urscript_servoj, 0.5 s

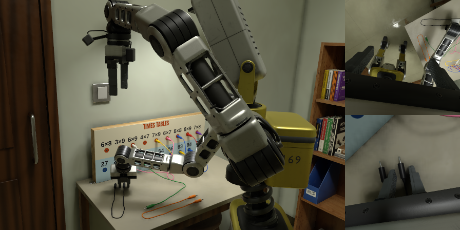R joints 22 18 -4 76 -9 -91 75, 483 -414 15, 10 -45 -89, -98 -22 0, 26. L joints 144 -4 -116 59 -30 98 -125, 401 -42 523, 0 0 -100, 0 -100 0, 110. Torso joints 463. Base. Camera 176 805 668, 8 -97 -25, -100 -9 3
servoj([0.3799, 0.3115, -0.0709, 1.3328, -0.1502, -1.5825, 1.3130]) # right
rq_move(194) # right
servoj([2.5204, -0.0763, -2.0321, 1.0315, -0.5225, 1.7175, -2.1897]) # left
rq_move(0) # left
set_torso([0.463])
set_base([0.000, 0.000, 0.0000])

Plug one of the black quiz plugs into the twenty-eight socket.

servoj([0.3797, 0.3114, -0.0707, 1.3306, -0.1492, -1.5803, 1.3132]) # right
rq_move(255) # right
servoj([2.5197, -0.0777, -2.0322, 1.0288, -0.5225, 1.7187, -2.1904]) # left
set_base([0.000, 0.000, 0.0001])
